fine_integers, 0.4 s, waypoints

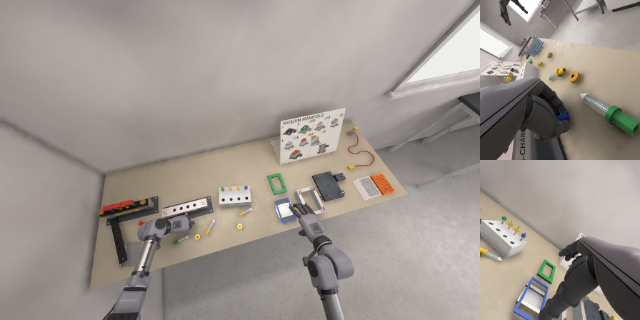R 325 -255 208, 33 9 -94, 91 25 34, 96, tips 15 -12 123, 26 105 124, 5 106 125, -16 106 122, -40 102 103. L 323 295 17, 22 3 -98, -13 99 0, 13, tips 15 -32 124, 21 -58 125, 5 -62 125, -11 -40 63, -27 -38 56. Base. Head 0 62. Camera 225 0 968, 47 0 -88, 0 -100 0
32481,-25514,20827,17634,23027,4054,9600,1501,-1205,12306,2592,10542,12444,500,10633,12532,-1610,10618,12174,-3972,10202,10318,32318,29498,1661,-1906,29136,230,1302,1497,-3192,12383,2137,-5768,12535,500,-6220,12452,-1138,-4015,6274,-2711,-3761,5623,0,0,0,-14,10806

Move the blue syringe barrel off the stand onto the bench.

32458,-25519,20822,17624,23012,4063,9600,1499,-1201,12307,2591,10539,12445,500,10631,12533,-1610,10615,12175,-3972,10200,10320,32327,29487,1966,-1902,29141,252,0,1566,-4077,12187,2135,-5233,12404,500,-5911,12349,-1141,-4019,5855,-2713,-3862,5313,6,8,-1,-16,10807
